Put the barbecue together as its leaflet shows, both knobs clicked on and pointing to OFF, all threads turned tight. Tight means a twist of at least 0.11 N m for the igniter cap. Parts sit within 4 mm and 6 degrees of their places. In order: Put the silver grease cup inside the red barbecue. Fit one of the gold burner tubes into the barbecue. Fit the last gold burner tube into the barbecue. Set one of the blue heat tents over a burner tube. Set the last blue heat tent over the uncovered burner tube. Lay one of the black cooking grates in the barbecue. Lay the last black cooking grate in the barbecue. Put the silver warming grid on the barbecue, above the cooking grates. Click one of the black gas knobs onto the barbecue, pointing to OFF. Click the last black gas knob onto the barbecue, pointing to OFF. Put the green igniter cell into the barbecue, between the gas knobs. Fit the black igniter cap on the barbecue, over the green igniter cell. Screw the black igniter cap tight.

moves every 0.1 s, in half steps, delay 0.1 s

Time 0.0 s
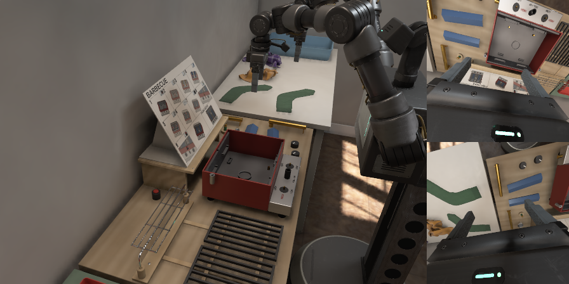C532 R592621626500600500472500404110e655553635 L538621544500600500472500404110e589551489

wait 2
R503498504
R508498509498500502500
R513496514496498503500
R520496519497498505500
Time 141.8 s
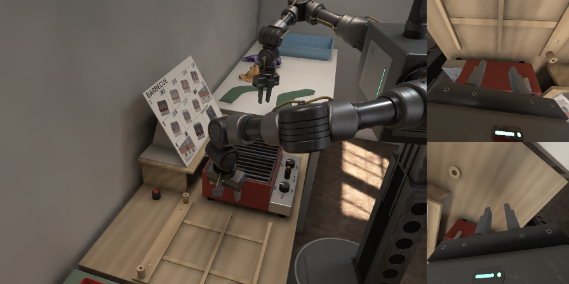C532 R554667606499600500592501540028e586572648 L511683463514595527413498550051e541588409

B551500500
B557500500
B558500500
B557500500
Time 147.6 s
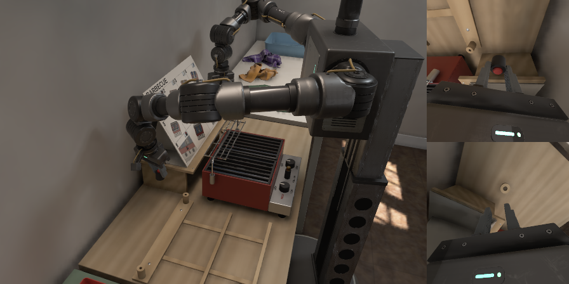C532 R507668611500600500592500540028e542572653 L457678488518595524423499563031e491585436

L590408493496552501500
L586410523496552501500
L577418545496550499500
L567426557498544498500e505434550
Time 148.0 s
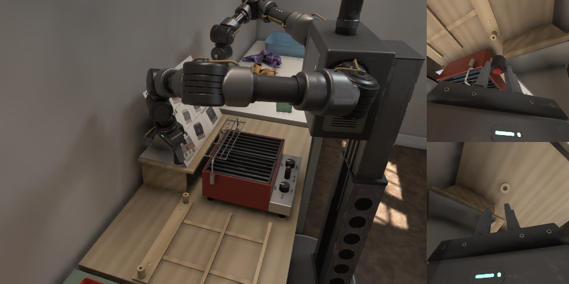C532 R507668611500600500592500540028e542572653 L474660490523596515449499586031e493570433

L552442551497536496500
L537460536500524498500
L520478519500514498500
L507492507
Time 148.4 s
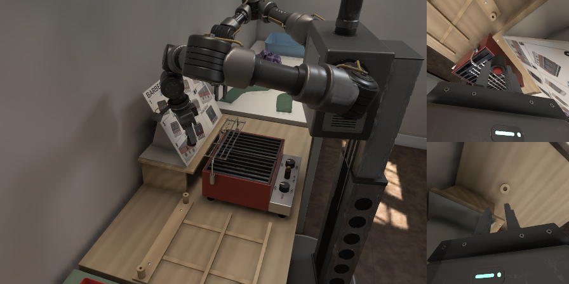C532 R507668611500600500592500540028e542572653 L482651498526596509466500594031e494562441

hold
hold
hold
B499500500
B491500500
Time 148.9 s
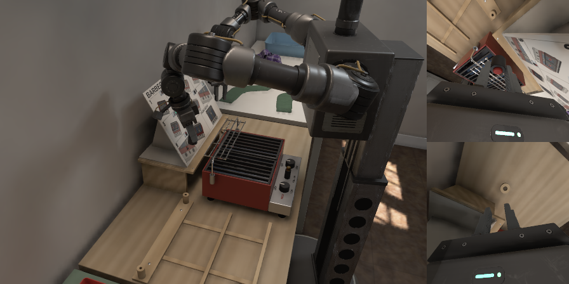C532 R507668611500600500592500540028e542572653 L482651498527596509467501594031e494562441

B477500500
B462500500
B452500500
B447500500
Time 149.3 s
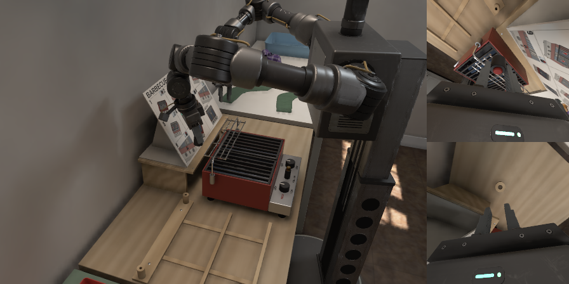C532 R517669610501600500592499540028e557572651 L492652497528596509467501594031e508562439

B447500500
B456500500
B469500500
B485500500
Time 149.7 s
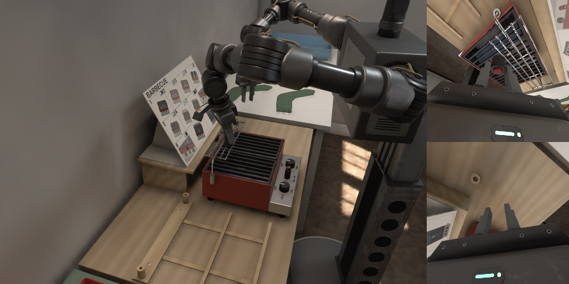C532 R541667607499600500592501540028e576572649 L516650495526596509467500594031e528562437

hold
hold
hold
hold
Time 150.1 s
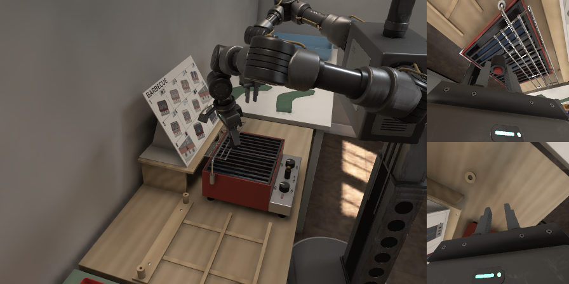C532 R541668607500600500592500540028e577572649 L516651495527596509467501594031e528562437

hold
hold
hold
hold
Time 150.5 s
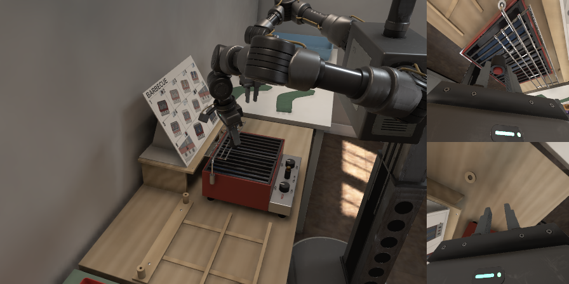C532 R542668607500600500592500540028e577572649 L517651494527596509467501594031e528562437

hold
L502500500
hold
L508502501500502500500
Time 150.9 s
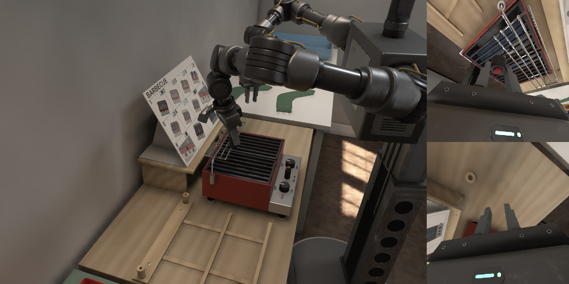C532 R542668607500600500592500540028e577572649 L517651495527596509467501594031e528562437

L519506503500506500500
L542514506500512500500
L567524512500518498500
L590532516500524498500
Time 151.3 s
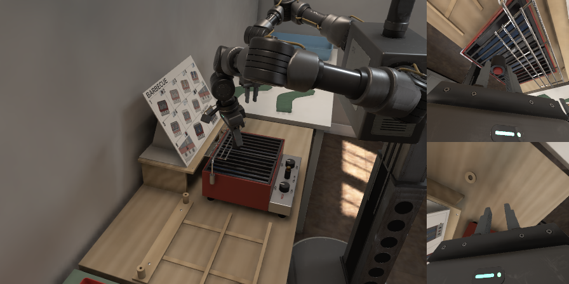C532 R542668607500600500592500540028e577572649 L522653495527596507472501596031e528564437

L605538517499528496500
L611540518501530496500
L613542518501530496500e492528536
L613540518501530496500e495528548
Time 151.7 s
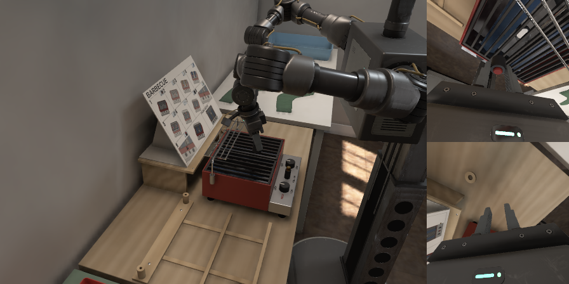C532 R542668607500600500592500540028e577572649 L543661499530595502491501600031e526569442

L613540518501530494500e494534554
L601544516501526494500
L578550514501520496500
L549548509502512498500
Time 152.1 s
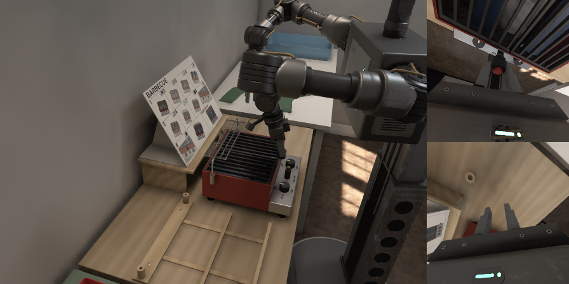C532 R542668607500600500592500540028e577572649 L564669502533594496511501599031e526577453

L523538504502506498500
L506522501
L500510500500500500500
L500502498
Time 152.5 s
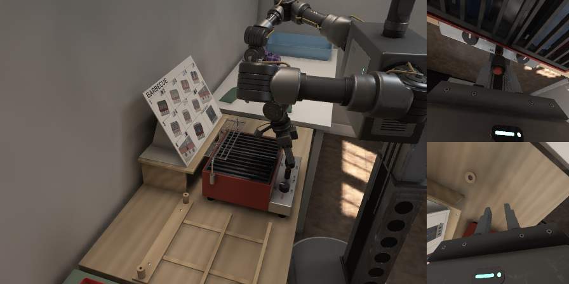C532 R542668607500600500592500540028e577572649 L569676503534594495515500599031e525583456

hold
hold
hold
hold
L500508500
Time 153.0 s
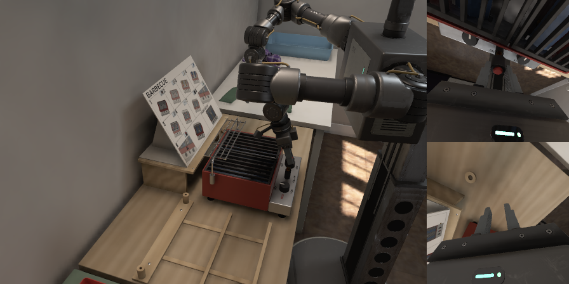C532 R542668607500600500592500540028e577572649 L569676503534594495515500599031e525583456

L500516500
L500520500
L498520498
L498520500
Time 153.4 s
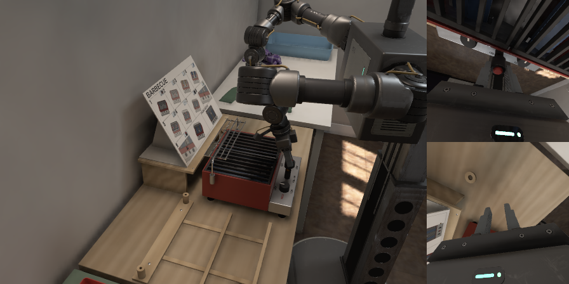C532 R542668607500600500592500540028e577572649 L569680503534594495515500599031e525585456

L500520500
L502518500
L502516500
L500510500
